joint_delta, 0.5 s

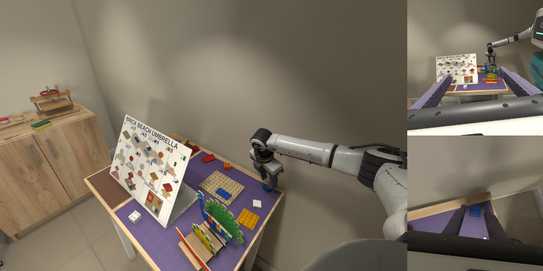R joints 35 69 -47 81 -126 85 111, 407 -602 48, -7 -36 -93, -98 19 0, 49. L joints 4 42 34 111 123 -93 135, 378 272 377, 28 -95 -17, -96 -29 4, 128. Torso joints 387. Base. Head -37 32. Camera 142 -54 618, 68 -51 -53, -60 -80 0

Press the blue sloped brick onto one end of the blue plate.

R492495497492495486500500 B500500500
